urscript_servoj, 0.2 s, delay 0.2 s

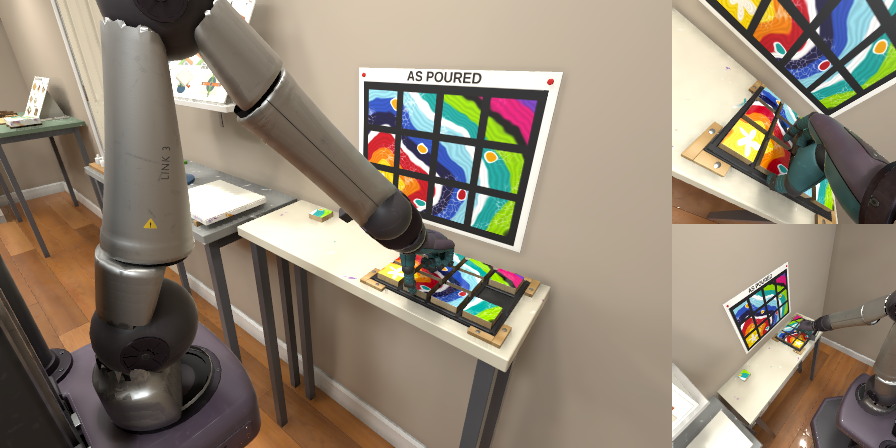R joints 23 15 0 122 93 15 -113, 505 -123 33, 15 -6 -99, 99 3 15, 37, tips 15 11 124, 15 82 125, 6 44 74, -10 40 66, -21 39 59. Torso joints 565. Base. Camera -20 -402 437, 64 62 -45, 69 -73 -2
servoj([0.4045, 0.2591, -0.0028, 2.1339, 1.6278, 0.2615, -1.9788])
rq_move(156)
set_thumb([0.015, 0.011, 0.124])
set_index([0.015, 0.082, 0.125])
set_middle([0.006, 0.044, 0.074])
set_ring([-0.010, 0.040, 0.066])
set_little([-0.021, 0.039, 0.059])
set_torso([0.565])
set_base([0.000, 0.000, 0.0000])

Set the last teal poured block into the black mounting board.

servoj([0.3862, 0.2188, -0.0192, 2.1196, 1.4309, 0.2644, -1.7708])
